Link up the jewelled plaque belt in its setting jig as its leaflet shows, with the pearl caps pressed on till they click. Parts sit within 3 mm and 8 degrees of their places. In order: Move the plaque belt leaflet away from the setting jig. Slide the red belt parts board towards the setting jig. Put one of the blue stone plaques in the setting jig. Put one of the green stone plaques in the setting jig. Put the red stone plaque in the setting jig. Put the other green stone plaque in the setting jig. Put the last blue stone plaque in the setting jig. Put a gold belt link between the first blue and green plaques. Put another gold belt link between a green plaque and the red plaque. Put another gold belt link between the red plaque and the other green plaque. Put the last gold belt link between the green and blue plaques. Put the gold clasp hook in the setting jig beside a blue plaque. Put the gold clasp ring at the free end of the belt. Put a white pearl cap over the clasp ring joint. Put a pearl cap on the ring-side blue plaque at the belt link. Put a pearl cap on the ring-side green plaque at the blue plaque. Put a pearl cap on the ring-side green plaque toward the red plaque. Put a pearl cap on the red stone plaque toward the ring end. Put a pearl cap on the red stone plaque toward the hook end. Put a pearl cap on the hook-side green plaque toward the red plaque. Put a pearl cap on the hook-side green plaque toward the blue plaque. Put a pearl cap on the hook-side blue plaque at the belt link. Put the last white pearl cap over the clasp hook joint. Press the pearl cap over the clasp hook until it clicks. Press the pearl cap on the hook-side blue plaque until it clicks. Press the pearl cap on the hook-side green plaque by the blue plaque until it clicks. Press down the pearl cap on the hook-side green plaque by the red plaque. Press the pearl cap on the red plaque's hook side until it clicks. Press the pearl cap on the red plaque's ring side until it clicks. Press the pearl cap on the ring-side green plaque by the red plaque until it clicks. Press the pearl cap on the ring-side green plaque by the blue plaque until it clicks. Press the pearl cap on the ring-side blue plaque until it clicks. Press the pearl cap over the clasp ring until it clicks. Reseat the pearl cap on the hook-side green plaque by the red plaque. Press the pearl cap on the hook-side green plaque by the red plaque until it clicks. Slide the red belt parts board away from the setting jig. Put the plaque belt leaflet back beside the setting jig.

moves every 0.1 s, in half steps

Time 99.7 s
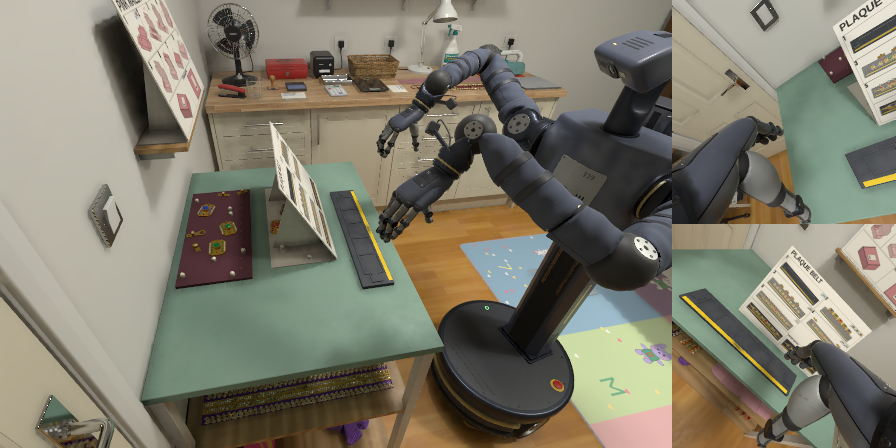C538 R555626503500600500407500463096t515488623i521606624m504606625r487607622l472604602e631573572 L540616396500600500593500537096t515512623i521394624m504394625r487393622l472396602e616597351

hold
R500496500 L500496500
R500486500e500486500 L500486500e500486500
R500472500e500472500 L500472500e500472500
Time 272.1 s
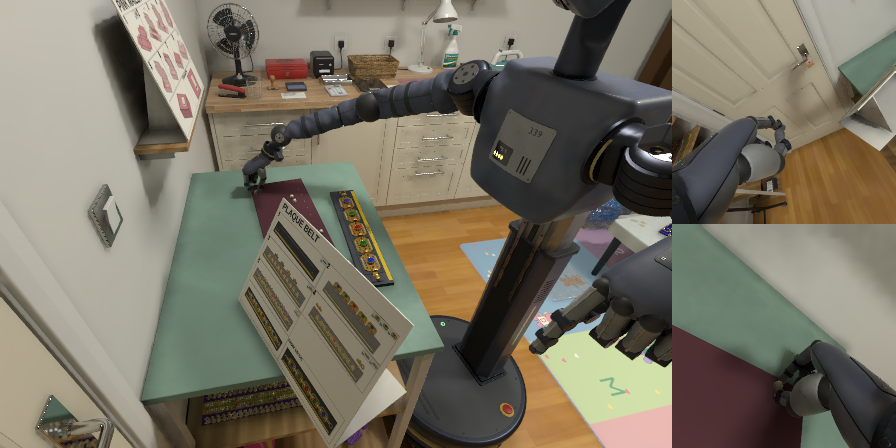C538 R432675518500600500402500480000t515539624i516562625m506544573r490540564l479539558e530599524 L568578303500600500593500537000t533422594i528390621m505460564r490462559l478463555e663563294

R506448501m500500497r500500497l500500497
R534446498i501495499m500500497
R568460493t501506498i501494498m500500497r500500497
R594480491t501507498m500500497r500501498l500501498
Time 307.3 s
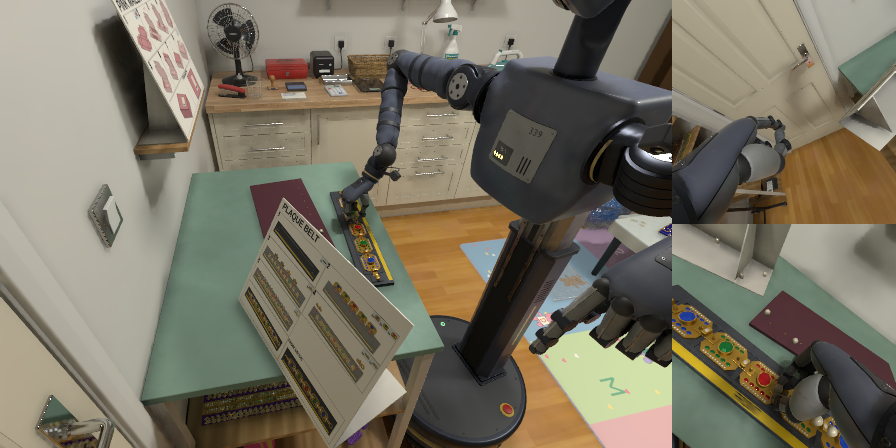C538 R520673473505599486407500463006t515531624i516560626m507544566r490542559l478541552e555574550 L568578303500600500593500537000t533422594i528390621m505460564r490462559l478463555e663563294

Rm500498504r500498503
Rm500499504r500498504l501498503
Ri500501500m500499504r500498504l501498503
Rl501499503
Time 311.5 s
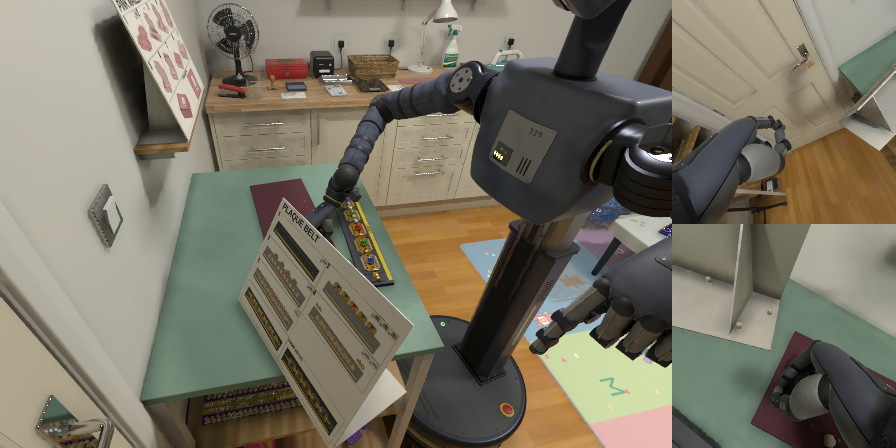C538 R493674440511596473407500463001t515533624i516555625m506544570r490540562l479540556e541603533 L568578303500600500593500537000t533422594i528390622m505460564r490462559l478463555e663563294

R518448515t501508498i501493498m500500497r500500497l500500498
R539454528t501506498i501494498m500500497r500500497l500500498
R561472542i501493498r500501498l500501498
R573490551t500507498
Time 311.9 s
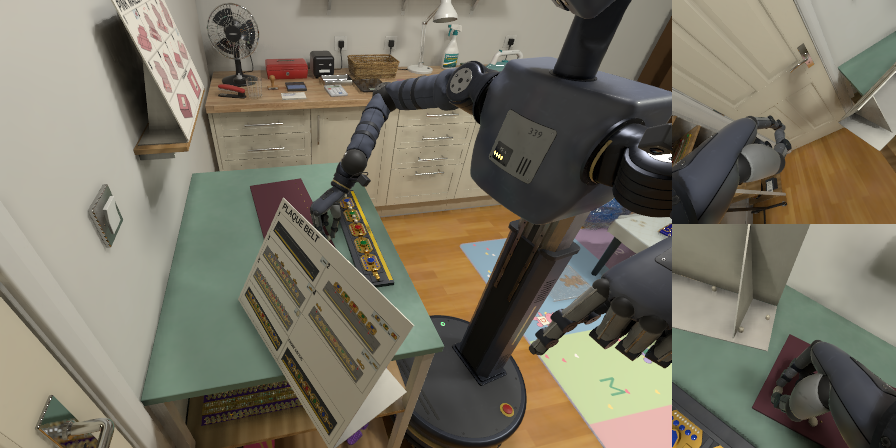C538 R498665444511596473407500463002t515533625i516556626m506544567r490540559l479540554e545595540 L568578303500600500593500537000t533422594i528390622m505460564r490462559l478463555e663563294

R580500556t500509498i501492497
R578502556t501508498i501493497m500500499r500501499
R573506551r500501500
R565514545t502507498i501494498
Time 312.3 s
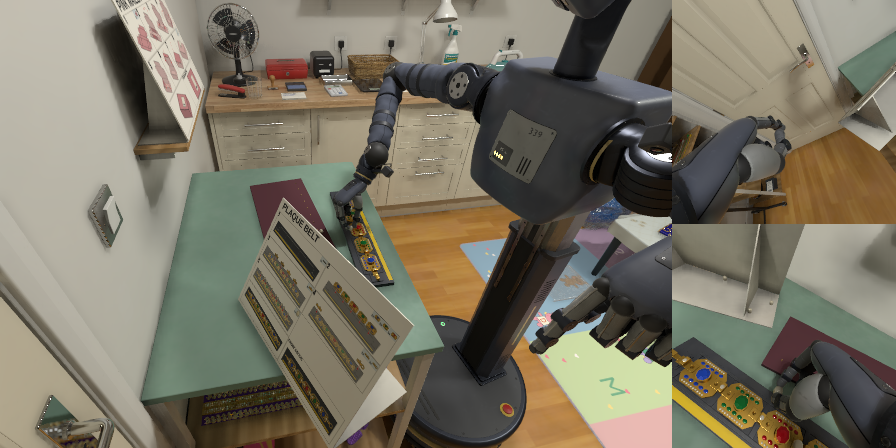C538 R517665457510596473407500463002t515533625i516556625m506544566r490542558l479541553e553581548 L568578303500600500593500537000t533422594i528390622m505460564r490462559l478463555e663563294

R546526531m500500501
R522532516
R507524505l500500501
hold
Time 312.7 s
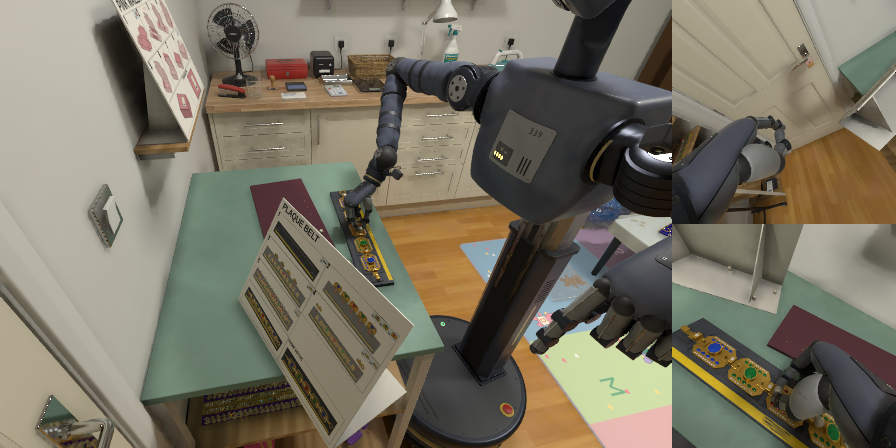C538 R523670461511596473407500463002t515533624i516556626m506544567r490542559l479541553e555580549 L568578303500600500593500537000t533422594i528390621m505460564r490462559l478463555e663563294

hold
hold
R498502500
R496504499
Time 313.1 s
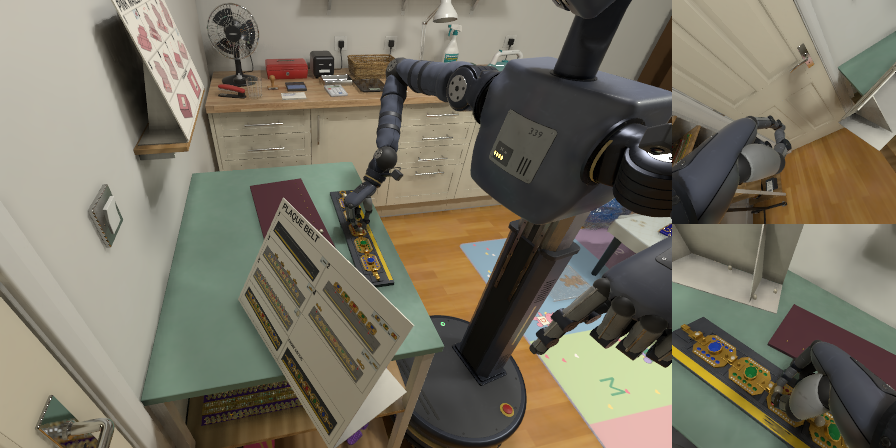C538 R523670461511596473407500463002t515533624i516556626m506544567r490542559l478541554e555580549 L569578303500600500593500537000t533422594i528390621m505460564r490462559l478463555e663563294

R496506499
R498506500
R500508502
R500508500
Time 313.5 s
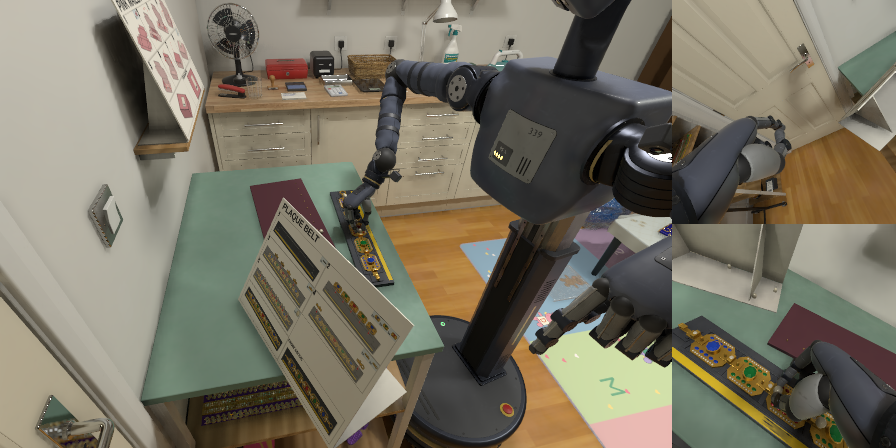C538 R522672461511596473407500463002t515533624i516556626m506544567r490542559l478541554e554581549 L568578303500600500593500537000t533422594i528390622m505460564r490462559l478463555e663563294

R500506500
hold
hold
Rt500503499i501496499
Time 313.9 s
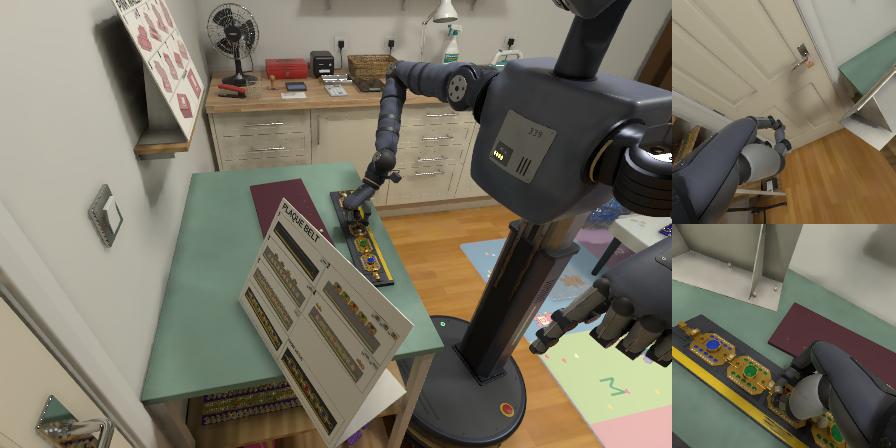C538 R522673461511596473407500463002t515533624i516556626m506544567r490542559l478541554e555582549 L568578303500600500593500537000t533422594i528390622m505460564r490462559l478463555e663563294

Rt499500500i500499500
Rt500499500i500502500
Rt500497500i499503500
Rt500496500i499504500
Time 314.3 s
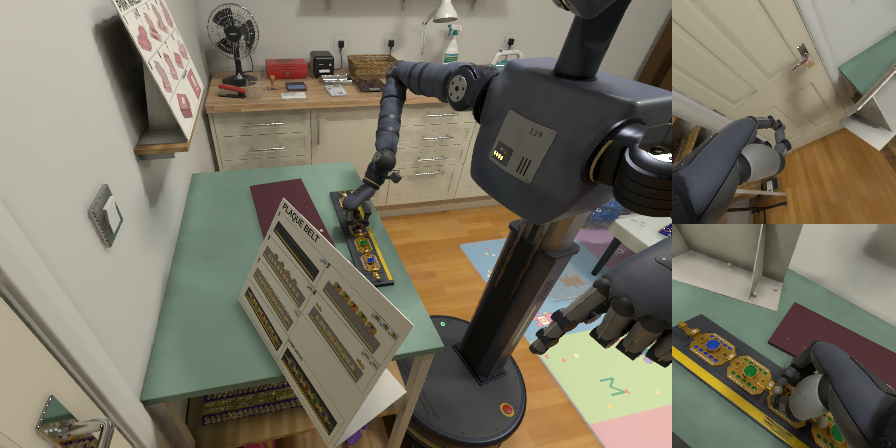C538 R522673461511596473407500463005t515531625i516558626m506544567r490542559l478541554e555582549 L568578303500600500593500537000t533422594i528390622m505460564r490462559l478463555e663563294

Rt500494500i499508500m500500502r500499502l500500501
Rt500497500m500499503r500500503l500500502
Rt500500499m500499505r500501503
Rt500502500m500500505r499500503l500500502
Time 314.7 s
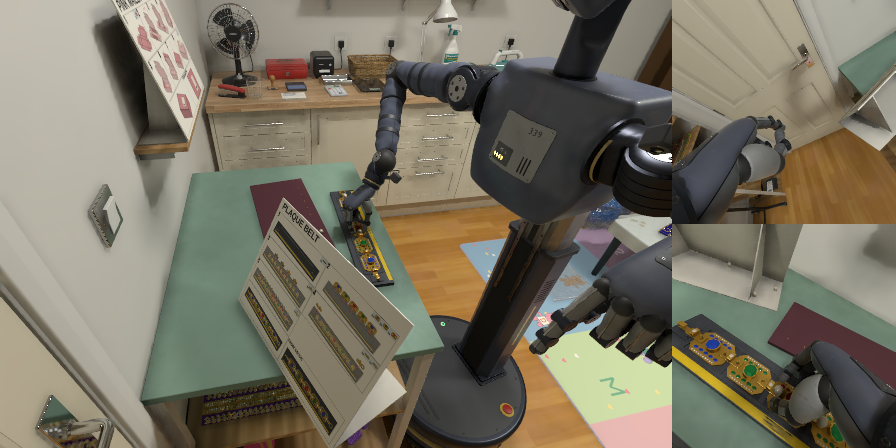C538 R522673461511596473407500463012t515527624i515565626m506543570r490542562l478541556e555582549 L568578303500600500593500537000t533422594i528390622m505460564r490462559l478463555e663563294

Rm500500502
R500488500m500500502r500500502l500500502
R498468500r500500502
R480458502505500503500m500500502
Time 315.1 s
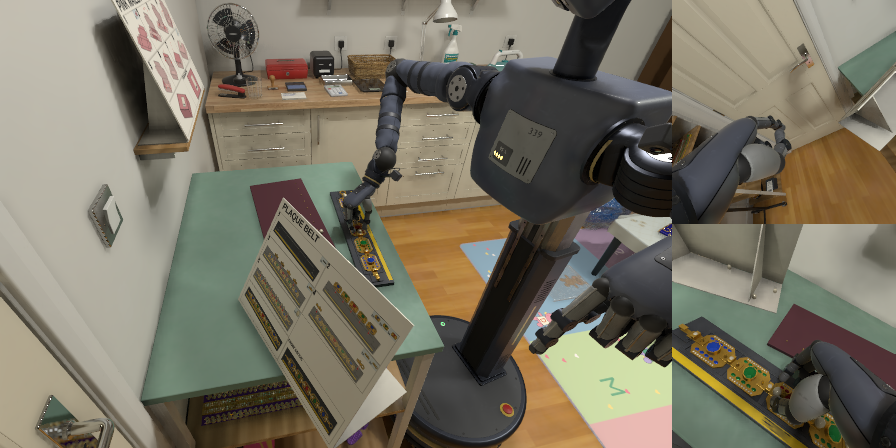C538 R522671461511596473407500463011t515528625i515566626m506543573r490542564l478541558e554580549 L568578303500600500593500537000t533422594i528390621m505460564r490462559l478463555e663563294

R452464507512500506500r500499501l501499501
R430476509518500508500
R417488512522500507500r500499501
R413496513522500507500l500499501
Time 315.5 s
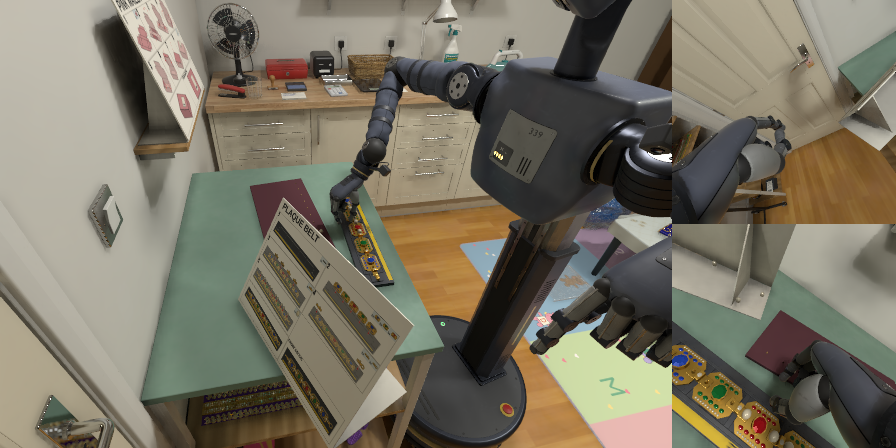C538 R509664463506599484407500463011t515528625i515566626m506543574r490541565l479540559e553580548 L568578303500600500593500537000t533422594i528390621m505460564r490462559l478463555e663563294

R415498513523500509500e475532481
R427498512521500510500
R444498508516500507500
R466500505509500504500
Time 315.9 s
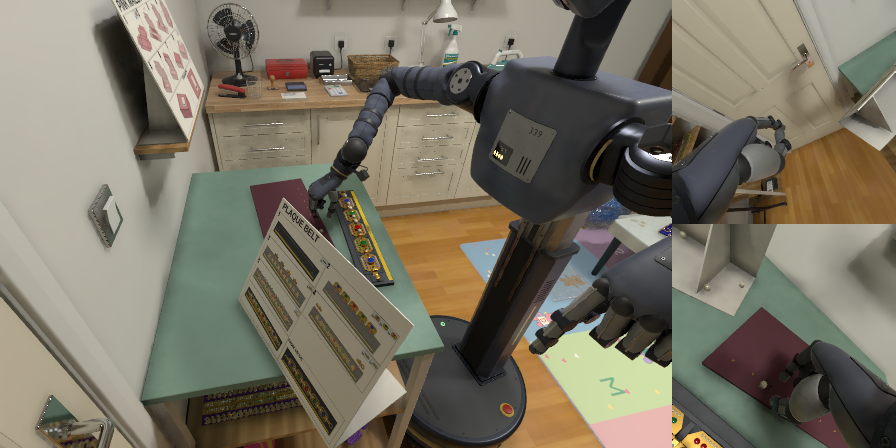C538 R493664466501600498407500463011t515528625i515566626m506543574r490540566l478539560e548586544 L568578303500600500593500537000t533422594i528390621m505460564r490462559l478463555e663563294

hold
hold
hold
R502518489
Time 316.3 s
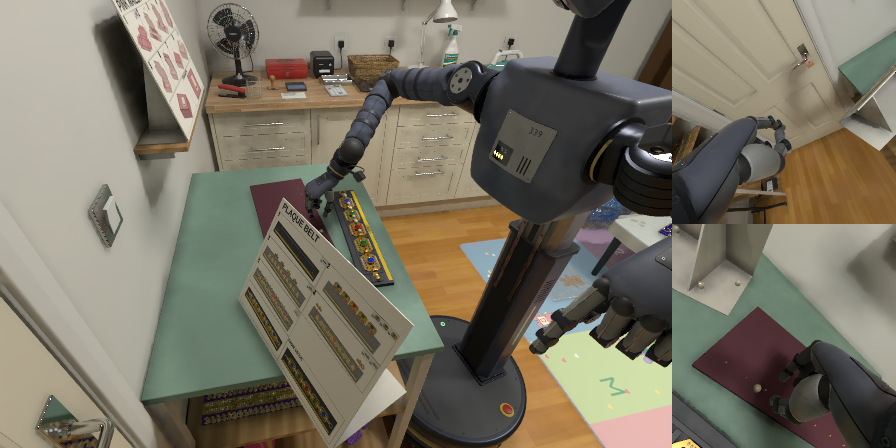C538 R491664467500600500407500463011t515528625i515566626m506543574r490540566l478539560e548587544 L568578303500600500593500537000t533422594i528390621m505460564r490462559l478463555e663563294

R504534481
R506542480
R503536487
R502532491
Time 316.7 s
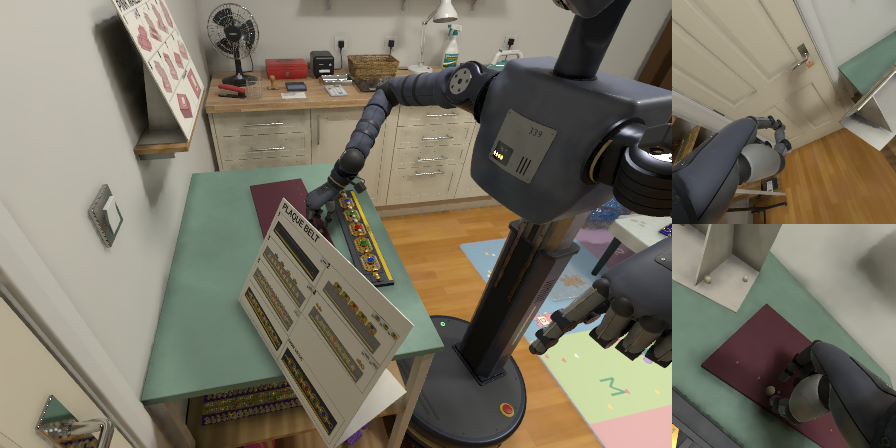C538 R492672463500600500407500463011t515528625i515566626m506543574r490540566l478539560e546594541 L568578303500600500593500537000t533422594i528390621m505460564r490462559l478463555e663563294

R502526498
R502516500
hold
hold
Rt500505500i500495500
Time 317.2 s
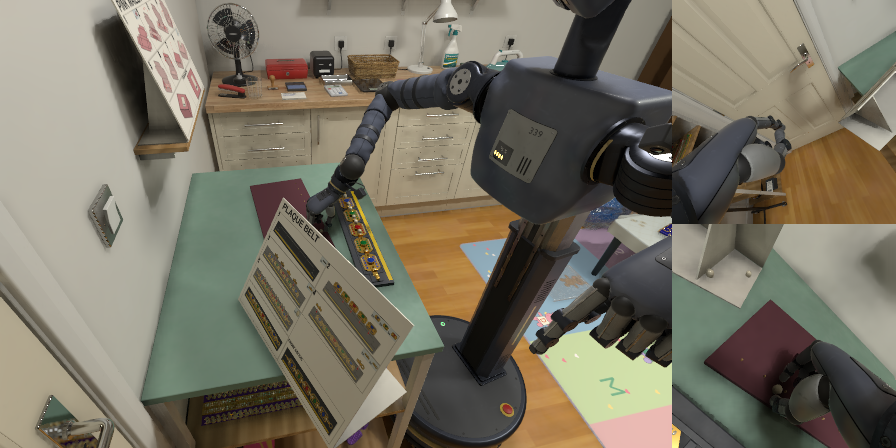C538 R492675463500600500407500463011t515528625i515566626m506543574r490540566l478539560e547596540 L568578303500600500593500537000t533422594i528390621m505460564r490462559l478463555e663563294

Ri500494500
Rt500506500i501493500
Rt500505500i501492500
Rt500505500i501492499
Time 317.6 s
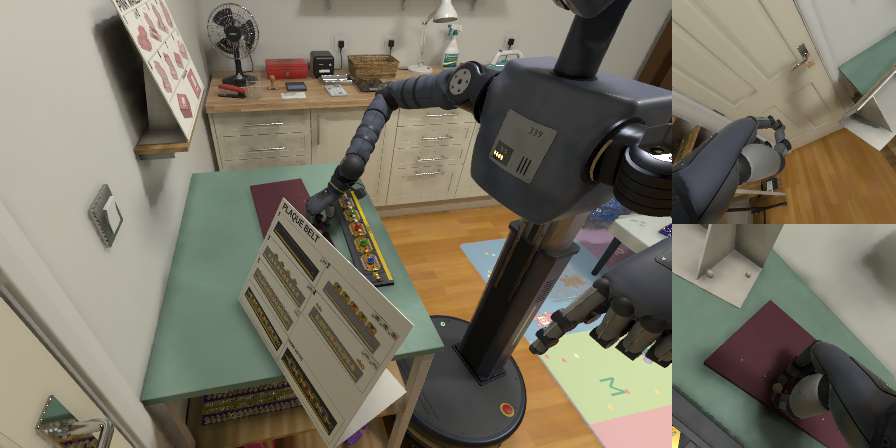C538 R492675463500600500407500463003t515534625i515561627m506543574r490540566l478539560e546596540 L568578303500600500593500537000t533422594i528390621m505460564r490462559l478463555e663563294

Rt500505500i501490499
Rt500503499i501493498
Rt501508497i502489496m500500498r500500499l501500499
Rt501512495i502485494m500500497r500500497l501501497
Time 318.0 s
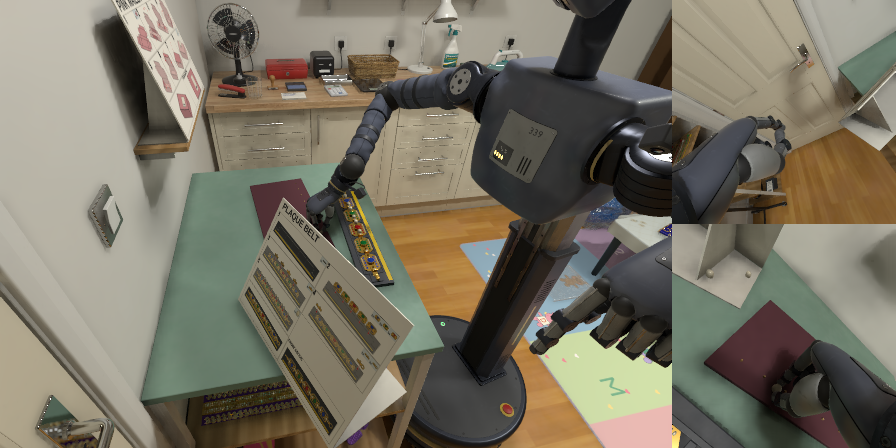C538 R492675463500600500407500463001t515534625i516557627m506543574r490540566l478539559e546596540 L568578303500600500593500537000t533422594i528390621m505460564r490462559l478463555e663563294

Rt501515495i502487495m500500497
R500496500m500500497r500500497l501500497
R500474500t501509497i501492497m500500497r500500497l501500498
R503450497i501492497m500500497l500500498
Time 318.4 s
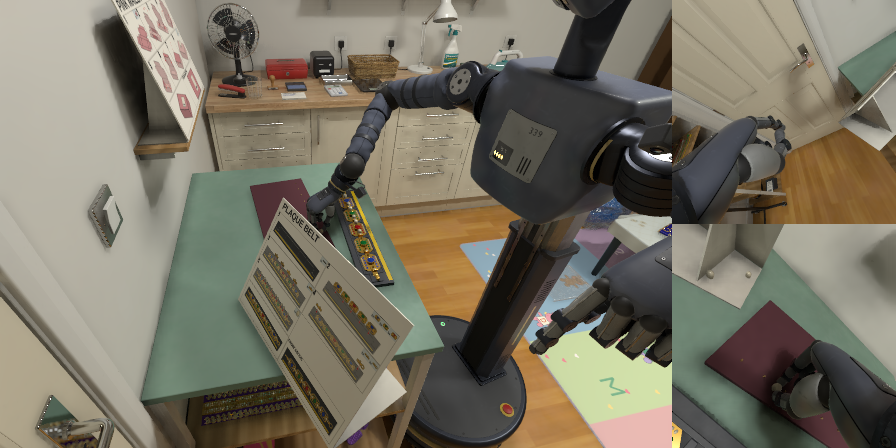C538 R493675463500600500407500463000t515536624i516557626m507543571r490540563l479540556e546595541 L568578303500600500593500537000t533422594i528390622m505460564r490462559l478463555e663563294

R533446491t501507498i501494498m500500497r500500497l500500498
R566458483m500500497r500501498l500501498
R589478476i501493498m500501498
R599494474t501509498i501492498m500501498r500501499
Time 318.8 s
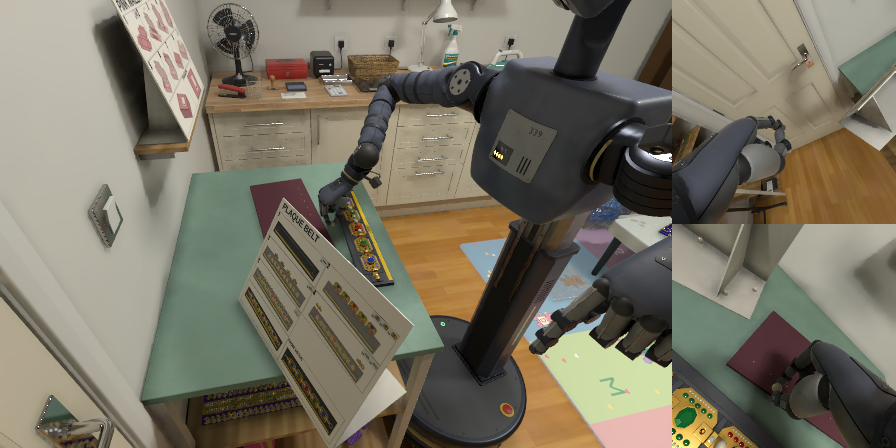C538 R504664460500600500407500463001t515535624i516558626m507544567r490541559l479540553e548591543 L568578303500600500593500537000t533422594i528390621m505460564r490462559l478463555e663563294

R603506473t502510497i502490497r500501498l500501499
R593512475t502511497i502489497m500500498
R564524482t502512496i502488496m500500498r500501498l500501498
R535534490t501510496i501489496
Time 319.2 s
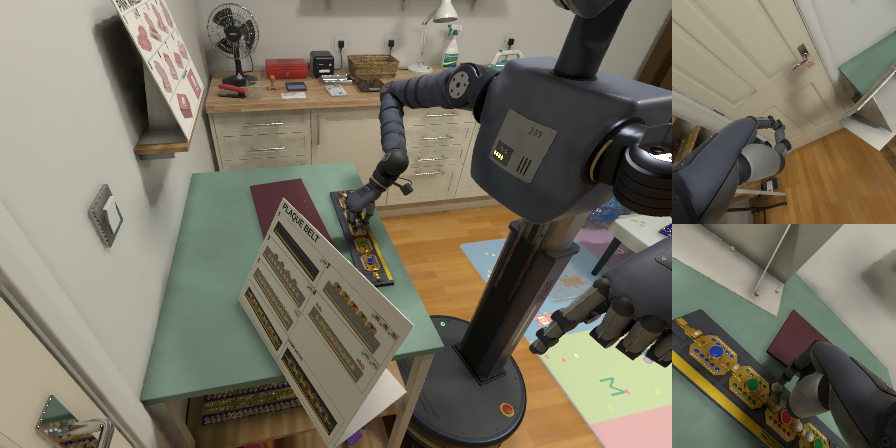C538 R523667455500600500407500463000t516536624i516557626m507544565r490542558l478542552e551597542 L569578303500600500593500537000t533422594i528390622m505460564r490462559l478463555e663563294

R514526497t501507498i501493498
Rt501506498i501494498m500500501r500500501l500499501
Rm500500502
Rr500500502l501499502
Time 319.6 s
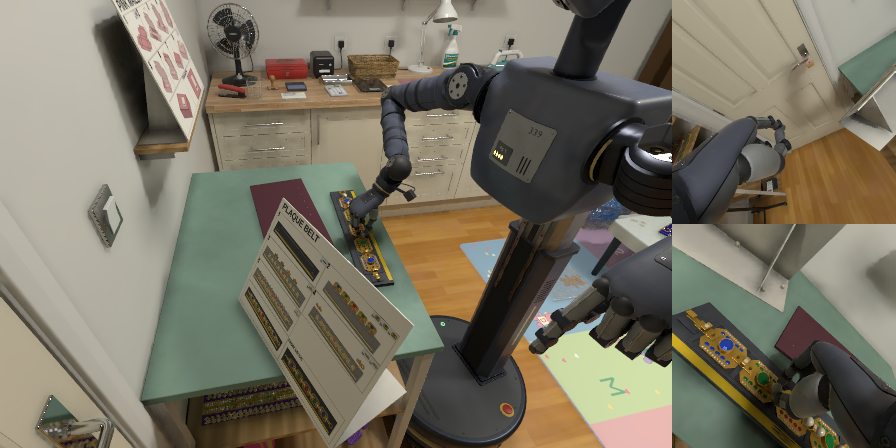C538 R525670454500600500407500463001t516535624i516557626m507545565r490542558l478541552e552599542 L568578303500600500593500537000t533422594i528390621m505460564r490462559l478463555e663563294

Rt500507498
hold
R498502498
R496502499
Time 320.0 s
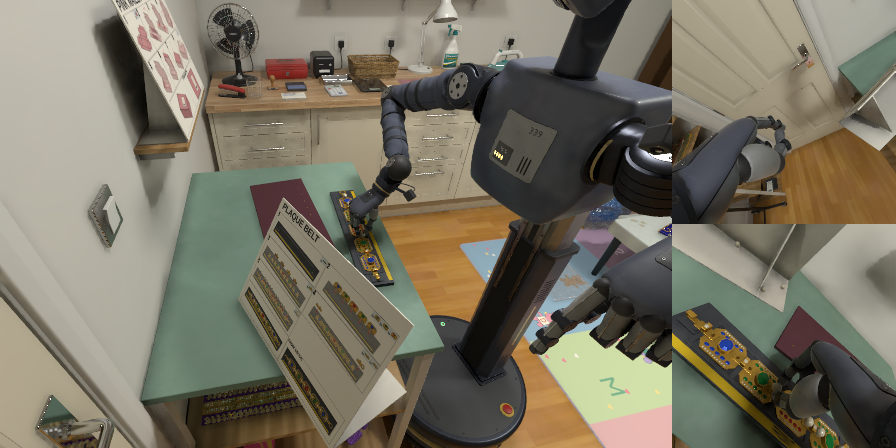C538 R524670454500600500407500463001t516535624i516558626m507545566r490542559l479541553e552600542 L568578303500600500593500537000t533422594i528390621m505460564r490462559l478463555e663563294

R496504499
R496506501
R498508500
R500510502
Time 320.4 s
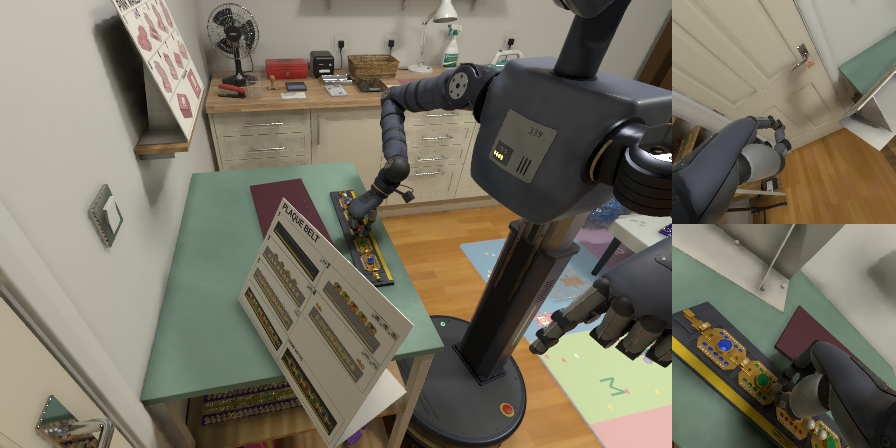C538 R524672454500600500407500463001t516535624i516558626m507545566r490542559l479541553e552600541 L568578303500600500593500537000t533422594i528390621m505460564r490462559l478463555e663563294

R502508502
Rt501508498i501492498
Rt501508498i502490497r500500499
R500504502t501508498i502489497m500500499r499500498l500501499
